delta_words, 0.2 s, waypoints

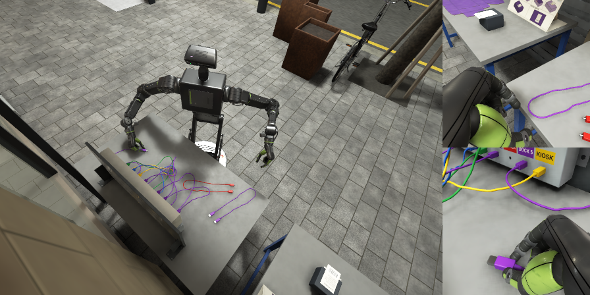R -487 1295 845, 60 79 -13, -21 0 -98, 2, tips 16 35 124, 16 60 125, 7 44 66, -10 41 58, -21 39 53. L 338 1130 665, -50 80 -32, -54 0 84, 18, tips 15 -24 124, 15 -70 125, 7 -43 74, -10 -41 66, -21 -39 59. Base. Camera 1310, 6 82 57, 100 -8 0

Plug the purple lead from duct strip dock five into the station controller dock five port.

R up 15 near 1 close 1t501522491i504477490m500500497r500500498l500501499 L right 0 tipaway 0 close 1t500500500i500500500m500500500r500500500l499500500 B500500500
